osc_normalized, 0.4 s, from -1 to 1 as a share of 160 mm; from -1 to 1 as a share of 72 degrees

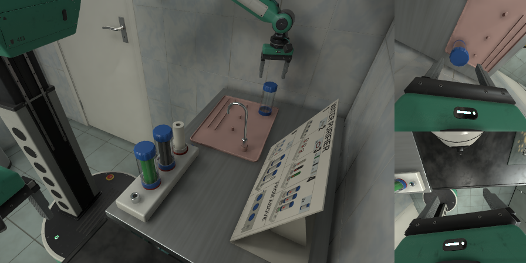R 466 -432 1065, 0 0 -100, 0 -100 0, 110. L 740 476 993, -1 0 -100, -96 -26 1, 80. Base. Camera 798 -483 1429, -30 72 -63, 93 38 -1

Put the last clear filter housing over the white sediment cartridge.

[0.000, 0.000, 0.000, 0.000, 0.000, 0.000, -1.00, 0.004, 0.004, -0.036, -0.003, -0.002, 0.002, -0.46, 0.000, 0.000, 0.000]
